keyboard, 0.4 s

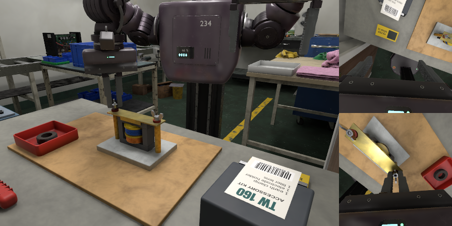R -132 168 507, 0 100 0, -95 0 -31, 12. L 179 38 430, 0 100 0, -94 0 34, 110. Base. Camera 288, 0 36 93, 100 1 0

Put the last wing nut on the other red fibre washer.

R> z22
